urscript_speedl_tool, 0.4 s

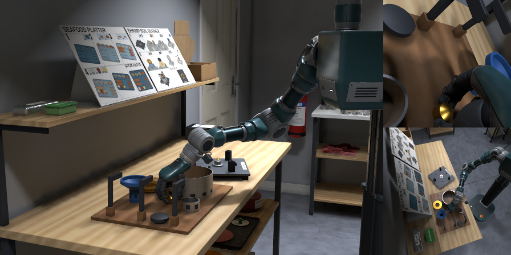R -72 540 1543, -7 99 10, -93 -2 -38, 20, tips 16 30 123, 24 65 125, 6 66 125, -10 41 63, -21 39 56. Base. Camera 1390, 0 19 98, 100 0 0

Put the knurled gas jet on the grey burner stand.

speedl(in_tool([-0.009, 0.001, -0.063, 0.00, 0.00, 0.00]), a=5)
rq_move(240)
set_thumb([0.000, 0.000, 0.001])
set_index([0.000, 0.000, 0.000])
set_middle([0.000, 0.000, 0.000])
set_ring([0.000, 0.000, -0.007])
set_little([-0.001, 0.003, -0.006])
set_base([0.000, 0.000, 0.000])
